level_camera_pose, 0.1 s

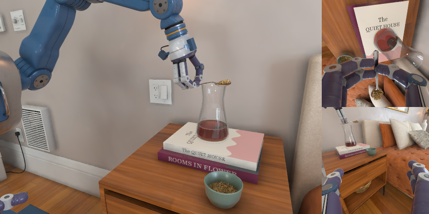R -228 240 226, 92 13 38, 38 -1 -92, 126, tips 0 -75 146, 12 74 147, -12 74 147. L 96 117 594, 33 94 1, 62 -22 75, 0, tips 0 10 129, 12 -9 129, -12 -5 130. Camera 361, -1 28 96, 100 4 0
R443560307592513538538499408126t500500500i500500500m500500500 L524529399533594501562478575000t500500500i500500500m500500500

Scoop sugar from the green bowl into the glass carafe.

L523527409532595506551477583000t500498498m500501499
